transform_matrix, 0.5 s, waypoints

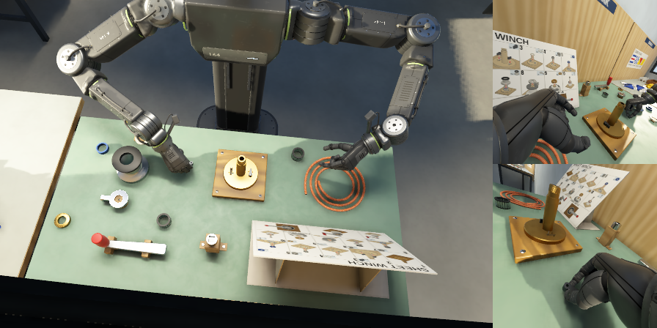R 401 -124 803, -18 25 -95, 80 60 0, 0, tips 13 30 104, 14 48 105, 5 37 60, -9 34 53, -18 33 48. L 397 292 950, -21 -79 -57, -97 26 -1, 25, tips 13 -13 105, 13 -65 106, 6 -37 62, -8 -34 55, -18 -33 50. Camera 840 64 1819, -41 0 -91, -9 100 4
right matrix: -0.566 0.803 -0.185 0.401 0.765 0.596 0.246 -0.124 0.308 -0.002 -0.952 0.803; gripper: 0.000; thumb: 0.013 0.030 0.104; index: 0.014 0.048 0.105; middle: 0.005 0.037 0.060; ring: -0.009 0.034 0.053; little: -0.018 0.033 0.048
left matrix: -0.151 -0.966 -0.209 0.397 -0.549 0.258 -0.795 0.292 0.822 -0.005 -0.570 0.950; gripper: 0.025; thumb: 0.013 -0.013 0.105; index: 0.013 -0.065 0.106; middle: 0.006 -0.037 0.062; ring: -0.008 -0.034 0.055; little: -0.018 -0.033 0.050

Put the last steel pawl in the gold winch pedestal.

right matrix: -0.805 0.531 -0.265 0.424 0.504 0.847 0.166 -0.102 0.313 0.000 -0.950 0.812; thumb: 0.013 0.033 0.104; index: 0.014 0.045 0.104
left gripper: 0.026; index: 0.013 -0.066 0.106; middle: 0.006 -0.037 0.061; ring: -0.008 -0.033 0.055
